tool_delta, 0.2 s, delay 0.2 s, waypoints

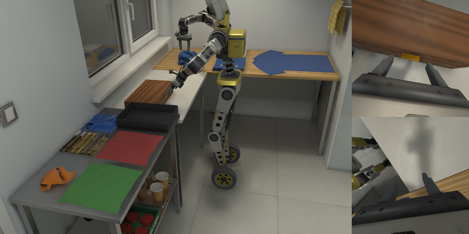R 35 676 2391, 0 100 0, -87 0 50, 60. L -92 853 1971, -64 75 18, 28 0 96, 85. Base. Camera 959, -3 48 88, 100 5 0

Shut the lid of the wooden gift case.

R501500500500500500500 L524493454500481500501 B500500500
